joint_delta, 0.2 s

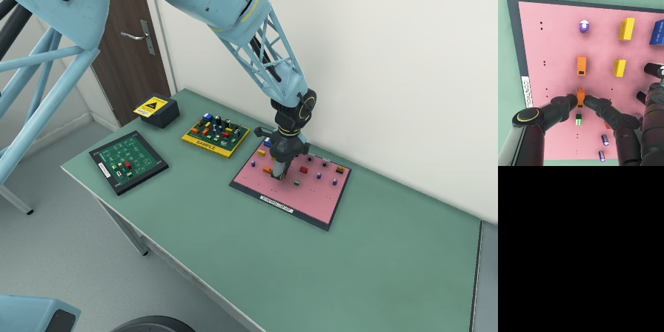R joints 39 51 -1 91 3 35 -17, 631 -478 47, 4 -2 -100, 90 -43 5, 8, tips 0 -17 175, 30 110 169, 0 14 178, -30 110 168. Torso joints 561. Camera 96 -399 674, 66 4 -75, 7 -100 1

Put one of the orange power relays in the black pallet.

R495478501511497511498492t500507497i500500500m500489495r500494504
